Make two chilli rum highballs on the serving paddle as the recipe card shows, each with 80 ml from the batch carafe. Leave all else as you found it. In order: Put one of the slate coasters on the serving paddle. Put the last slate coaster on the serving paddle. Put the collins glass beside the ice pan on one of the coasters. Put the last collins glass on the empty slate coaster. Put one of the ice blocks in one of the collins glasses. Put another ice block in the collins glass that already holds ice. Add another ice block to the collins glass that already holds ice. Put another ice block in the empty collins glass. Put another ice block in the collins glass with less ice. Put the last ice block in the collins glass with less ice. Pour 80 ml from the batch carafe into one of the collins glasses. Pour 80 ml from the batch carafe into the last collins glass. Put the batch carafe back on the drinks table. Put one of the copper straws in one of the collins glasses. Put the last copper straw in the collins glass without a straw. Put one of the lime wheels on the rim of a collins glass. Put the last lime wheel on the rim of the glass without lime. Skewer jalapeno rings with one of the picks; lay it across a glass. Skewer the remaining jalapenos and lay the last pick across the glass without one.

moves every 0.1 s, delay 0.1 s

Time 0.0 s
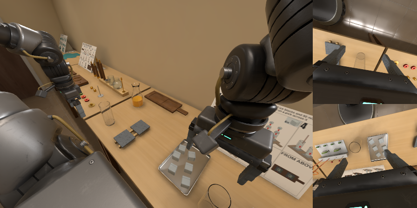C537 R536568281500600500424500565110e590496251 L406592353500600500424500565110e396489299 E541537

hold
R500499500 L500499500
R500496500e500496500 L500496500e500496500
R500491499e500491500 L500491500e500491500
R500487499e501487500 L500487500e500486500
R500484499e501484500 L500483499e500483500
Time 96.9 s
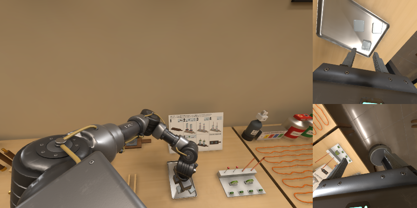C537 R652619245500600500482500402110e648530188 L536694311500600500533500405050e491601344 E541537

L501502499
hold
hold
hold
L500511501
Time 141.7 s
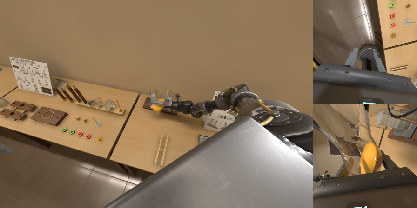C551 R500664379407522528531590532080e594597336 L361613273500600500569500572042e355525215 E470551

R498489498489500512500
R498487498487500514500
R499487499488500512500
R500489499491500509500
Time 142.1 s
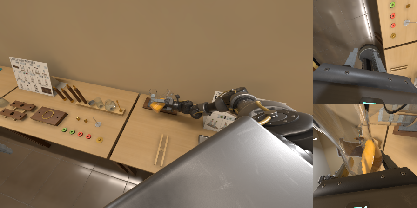C551 R499660379404513526519596520080e594600333 L361613273500600500569500572042e355525215 E470551

R501490499494500507500
R500492500496500505500
R500494500497500503500
R500496500498500502500
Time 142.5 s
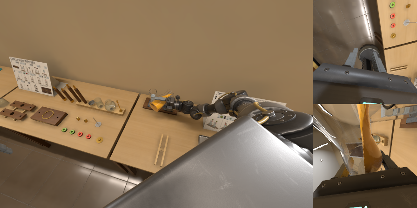C551 R499657379403506524508599509080e594602332 L361613273500600500569500572042e355525215 E470551

R500496499498500502500
R500496499
R501495500499500502500
R501495500498500502500
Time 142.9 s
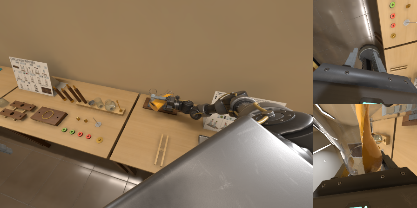C551 R499656379403504524506600506080e594602331 L361613273500600500569500572042e355525215 E470551

R500495500498500502500
R500495500498500502500
R500496500498500502500
R500497500
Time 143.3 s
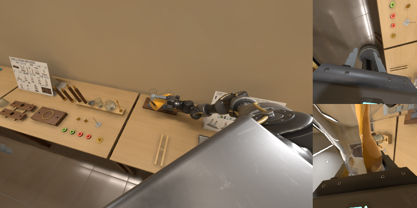C551 R499654379403502524503600503080e595602331 L361613273500600500569500572042e355525215 E470551

hold
R501498499
hold
hold
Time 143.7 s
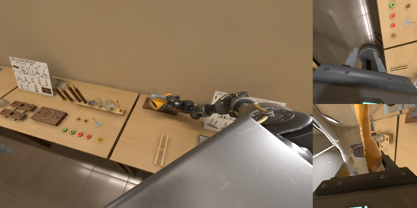C551 R499653379403501524502600502080e595602331 L361613273500600500569500572042e355525215 E470551

R500498500500500501500
hold
hold
hold
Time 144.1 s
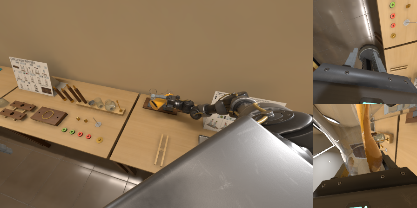C551 R500653379403500524501600502080e595603331 L361613273500600500569500572042e355525215 E470551

R500499499
hold
hold
hold
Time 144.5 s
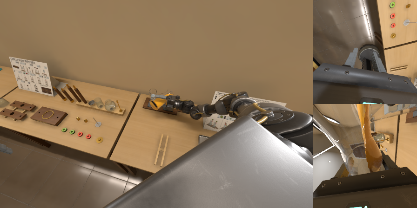C551 R500653379403500524501600502080e595603331 L361613273500600500569500572042e355525215 E470551

R500500500501500499500
R500503499503500497500
R499507499505500495500
R499512498509500491500
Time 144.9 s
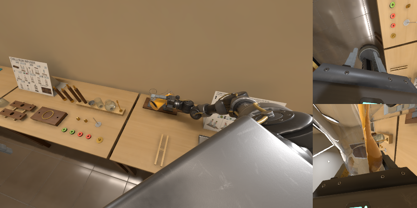C551 R500654379403502524503600504080e595602331 L361613273500600500569500572042e355525215 E470551

R499515498512500488500
R500515500513500487500e498490509
R501513501513500487500
R502510501511500488500
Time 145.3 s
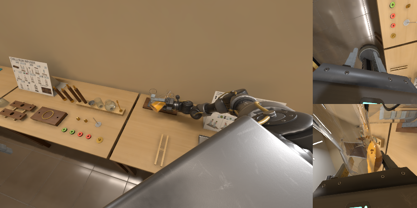C551 R499660379404512525517597519080e594600333 L361612273500600500569500572042e355525215 E470551

R502507501509500491500
R501503501506500495500
hold
hold
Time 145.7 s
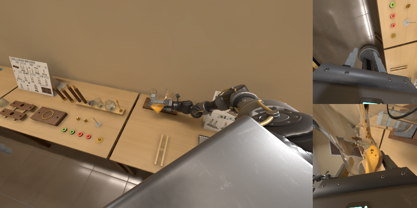C551 R500663380406521528530590532080e594597336 L361612273500600500569500572042e355525215 E470551

hold
hold
hold
R488496499
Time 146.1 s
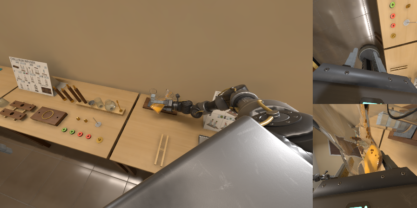C551 R500664380406521528530590532080e594597336 L361612273500600500569500572042e355525215 E470551

R475494498
R464494498
R461497498
R461500502
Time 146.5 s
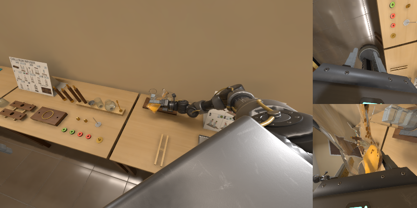C551 R491662379406521528530590532080e589598337 L361612273500600500569500572042e355525215 E470551

R463501507
R465500513499500500500
R468501517
R474500519
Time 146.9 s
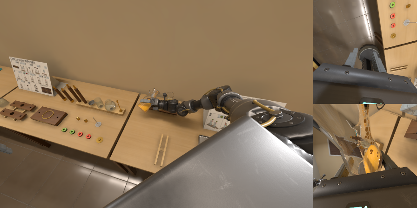C551 R475663382406521528530590532080e577602339 L361612273500600500569500572042e355525215 E470551

R480500517
R490499510
hold
hold
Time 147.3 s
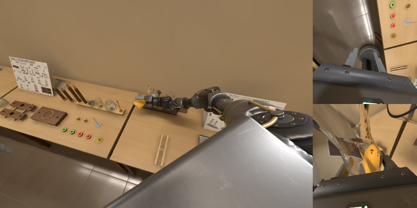C551 R467663388406522527530590531080e568604339 L361613273500600500569500572042e355525215 E470551

hold
hold
R500499500
hold
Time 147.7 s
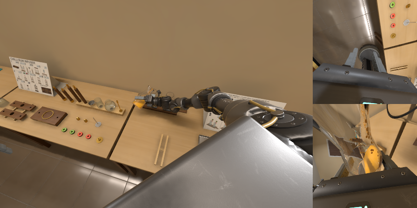C551 R467663388406522528530590531080e567604339 L361612273500600500569500572042e355525215 E470551

hold
R499494499495500505500
R498489498490500510500
R498487498487500513500
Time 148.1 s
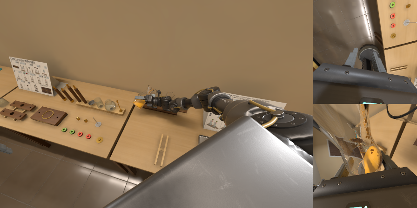C551 R466663388406520527528592529080e567604339 L361612273500600500569500572042e355525215 E470551

R499486499487500513500
R499484499488500513500
R500482500490500511500
R501486500492500508500e500501499
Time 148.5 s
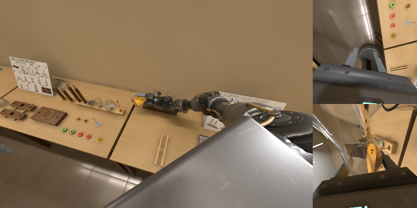C551 R466657388403508524511599511080e567608336 L361612273500600500569500572042e355525215 E470551

R502489501495500506500
R501493500497500504500
R500495500497500503500
R500495501498500502500
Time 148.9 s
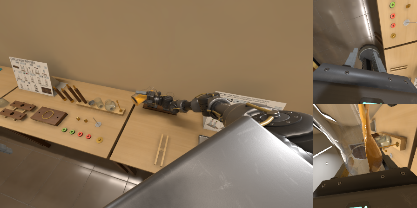C551 R466653388403501524502600502080e567609335 L361612273500600500569500572042e355525215 E470551

R501496500498500502500
R501496500498500502500
R501496500498500502500
R501495500499500502500
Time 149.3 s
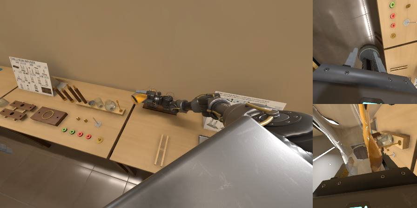C551 R466652388403499524498600498080e567609335 L361613273500600500569500572042e355525215 E470551

R501496500498500502500
R501496500498500502500
R501496500498500502500
R501495500498500502500
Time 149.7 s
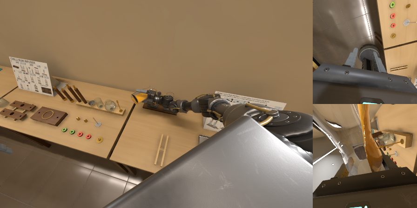C551 R467651389403497524496600495080e568610335 L361613273500600500569500572042e355525215 E470551

R501495501498500502500
hold
hold
hold
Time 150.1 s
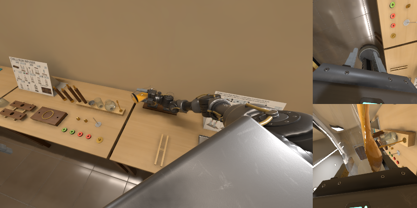C551 R467649389403495524493599492080e568610335 L361613273500600500569500572042e355525215 E470551

hold
hold
hold
hold
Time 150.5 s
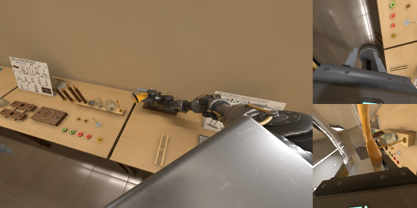C551 R467649389403495524493599492080e568610335 L361613273500600500569500572042e355525215 E470551

hold
hold
hold
hold
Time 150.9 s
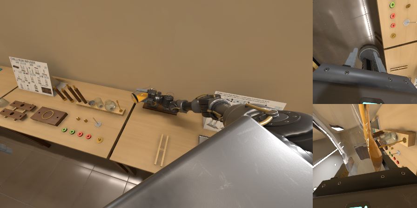C551 R467649389403495524493599492080e568610335 L361613273500600500569500572042e355525215 E470551

hold
R500499499
hold
R499503499503500498500
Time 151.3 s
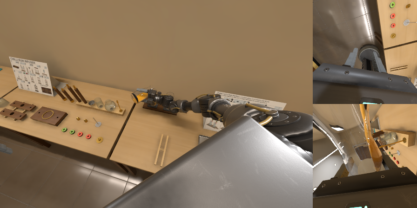C551 R467649389403495524493599492080e568610335 L361613273500600500569500572042e355525215 E470551

R499507498506500495500
R498513497509500491500
R498518497512500488500
R498520497513500487500
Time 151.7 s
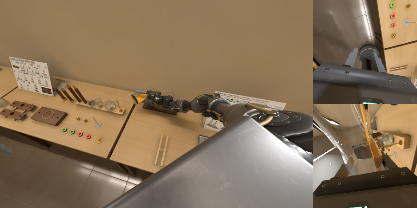C551 R466652388403500524500600500080e567609335 L361613273500600500569500572042e355525215 E470551

R499518499513500486500
R501515500513500486500
R502512501513500487500
R502510500511500489500
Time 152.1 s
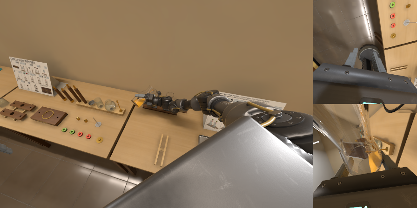C551 R466660388404514525519596520080e567606338 L361613273500600500569500572042e355525215 E470551

R501506501509500491500
R501503501505500495500
hold
hold
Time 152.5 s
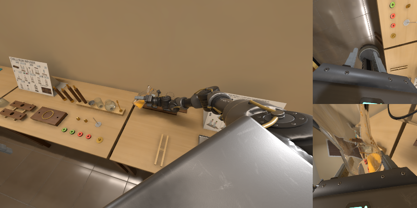C551 R466664388407522528531590532080e567603340 L361613273500600500569500572042e355525215 E470551

hold
hold
R500499499
hold
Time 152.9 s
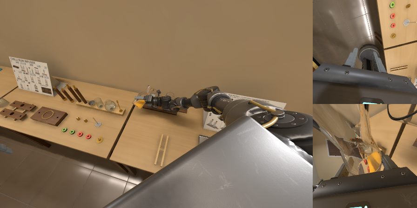C551 R466664389407522528531590532080e567603340 L361613273500600500569500572042e355525215 E470551

R500500498501500499500
R501505496505500496500
R502509494508500492500
R502511492511500489500
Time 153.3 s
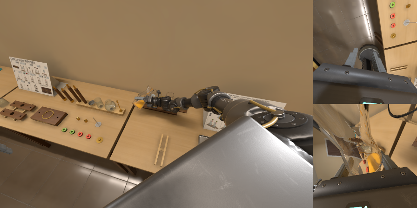C551 R467665388407524528533588534080e567603340 L361613273500600500569500572042e355525215 E470551

R502510491512500487500e501490508
R503511489513500487500e500491507
R503510490513500487500
R502511490513499487500
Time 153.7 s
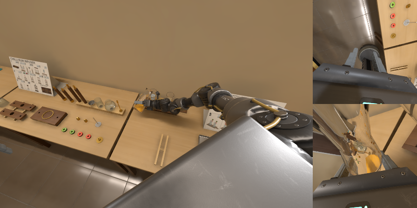C551 R467669384412534534547574548080e567600342 L361612273500600500569500572042e355525215 E470551

R502511492513500487500
R502512492513500487500
R502513491513500487500
R502513493513500487500
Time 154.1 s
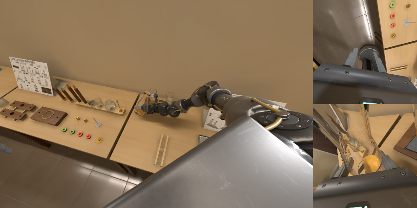C551 R468675381419543541559553561080e566599343 L361612273500600500569500572042e355525215 E470551

R503514494513500487500
R502513495513500487500
R502514495513500487500
R502514496513500488500
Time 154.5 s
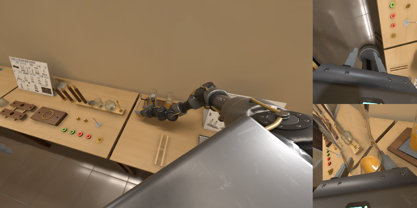C551 R469681378428548550566529569080e563601342 L361612273500600500569500572042e355525215 E470551

R502514496512500489500
R502515498510500490500
R501515499507500492500
R501515500504500496500
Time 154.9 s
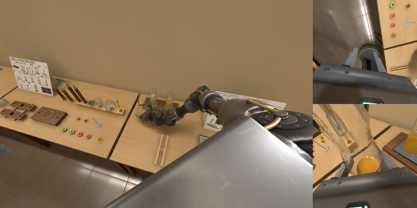C551 R470687377435550558569506572080e558604340 L361612273500600500569500572042e355525215 E470551

R501514499502500498500
R501511499
R500506500
hold
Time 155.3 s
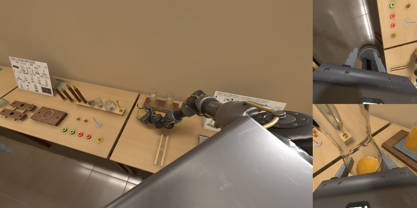C551 R470693377438550560569500572080e554608336 L361612273500600500569500572042e355525215 E470551

R500501499500500500531
hold
R500499499
hold
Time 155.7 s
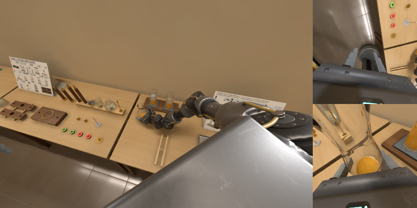C551 R470694377438550560569500572091e553609336 L361612273500600500569500572042e355525215 E470551

hold
hold
hold
hold
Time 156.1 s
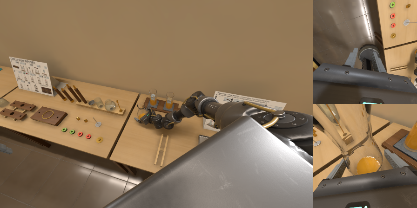C551 R470694377438550560569500572110e554609336 L361612273500600500569500572042e355525216 E470551

R511496489e509496504
R522492479e521493506
R530490472e528494504
R532489470500500501460
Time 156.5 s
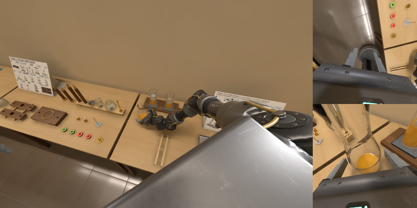C551 R475692373438550560569500572110e558607337 L361613273500600500569500572042e355525216 E470551

R536486472500500501460e539498497
R540483476500500500460e542495497
R544479480500500500460e545490497
R547477482500500500460e550489492
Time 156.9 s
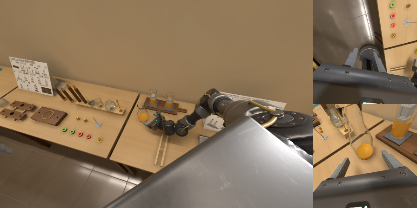C551 R487687363438550560569500572096e573605338 L361612273500600500569500572042e355525216 E470551

R549477483501500500460
R549478483501500501460
R549480482
R548481481e546484483
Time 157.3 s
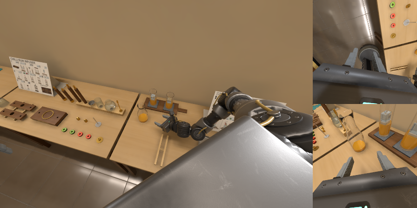C551 R509677355438550560570500572070e592600335 L361612273500600500569500572042e355525216 E470551

R548481480e545483481
R550481479
R549482479
R549483479
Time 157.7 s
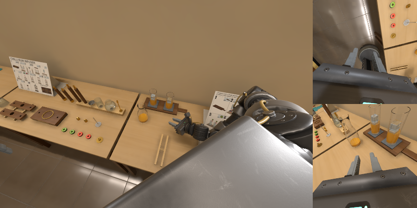C551 R529669347438550560570500572030e611592328 L361612273500600500569500572042e355525216 E470551

R550483479e536475478
R549484478
R550484478499500500500
R549485477497500499500
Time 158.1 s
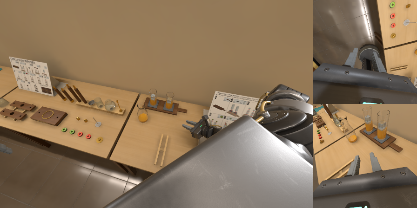C551 R549662339438550560570500572030e625582320 L361612273500600500569500572042e355525215 E470551

R550486477492501499500
R550488476487502498500
R550489476483503497500
R550489475480503497500
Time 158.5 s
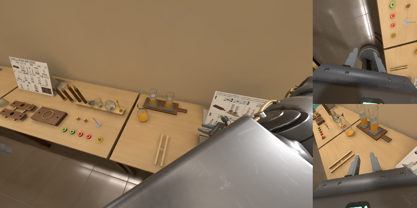C551 R570657330440557555571506570030e635566314 L361612273500600500569500572042e355525216 E470551

R550489474479503497500
R551490473478503496500
R551490474478504495500
R551490474478505494500
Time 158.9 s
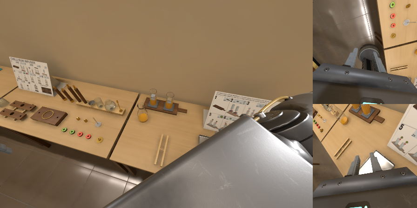C551 R591652319446574539575522563030e642541306 L361612273500600500569500572042e355525216 E470551

R552491474478506493500
R551492474479506492500
R551491474479506492500
R552491474479506491500
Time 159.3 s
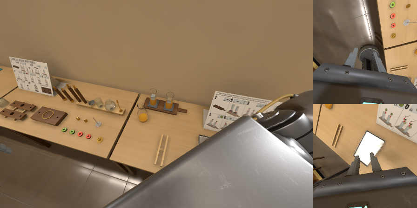C551 R613648309456588518582531548030e641524301 L361612273500600500569500572042e355525216 E470551

R553491474480507490500
R553492474481507490500
R553493474481507489500
R553493474481507488500
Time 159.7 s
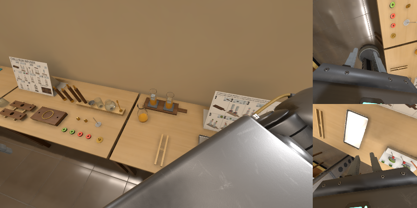C551 R635644298469595495590531530030e638516302 L361612273500600500569500572042e355525216 E470551

R553494475482507487500
R553495475483507486500
R555496475483507486500
R554498477484507486500
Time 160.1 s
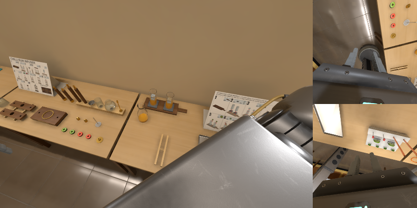C551 R654642289483596476597521515030e636517306 L361612273500600500569500572042e355525216 E470551

R550502481487505488500
R545507485490504490500
R536510489493502493500
R528511493
